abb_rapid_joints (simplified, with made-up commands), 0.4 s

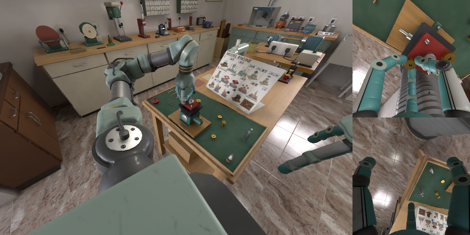R joints 111 14 -77 104 -110 127 140, 383 -3 292, 0 0 -100, 0 100 0, 142, tips 0 -82 147, 71 41 147, -71 41 147. L joints 79 83 -62 110 -135 135 -38, 366 480 170, 0 0 -100, 96 -27 1, 18, tips 0 16 146, 16 -8 146, -15 -7 146. Torso joints 281. Base. Head 59 45. Camera 68 72 539, 37 61 -70, 85 -52 0
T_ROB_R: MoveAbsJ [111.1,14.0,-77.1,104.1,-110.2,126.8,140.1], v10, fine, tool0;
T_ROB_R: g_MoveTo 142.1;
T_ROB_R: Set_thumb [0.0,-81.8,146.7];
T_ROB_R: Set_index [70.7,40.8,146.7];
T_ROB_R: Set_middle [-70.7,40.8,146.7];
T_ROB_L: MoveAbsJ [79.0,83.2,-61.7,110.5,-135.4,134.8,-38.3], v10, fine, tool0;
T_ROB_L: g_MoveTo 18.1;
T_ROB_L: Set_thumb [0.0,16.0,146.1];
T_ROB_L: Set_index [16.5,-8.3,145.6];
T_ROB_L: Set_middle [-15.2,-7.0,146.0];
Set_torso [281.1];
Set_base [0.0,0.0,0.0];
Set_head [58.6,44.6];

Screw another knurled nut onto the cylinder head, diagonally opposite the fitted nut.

T_ROB_R: MoveAbsJ [111.2,13.9,-77.1,104.0,-110.2,126.8,140.1], v10, fine, tool0;
T_ROB_L: MoveAbsJ [83.0,83.6,-66.4,110.5,-134.5,134.0,-95.4], v50, fine, tool0;
T_ROB_L: g_MoveTo 3.5;
T_ROB_L: Set_thumb [0.0,6.0,141.1];
T_ROB_L: Set_index [5.0,-2.4,139.8];
T_ROB_L: Set_middle [1.0,-4.7,139.1];
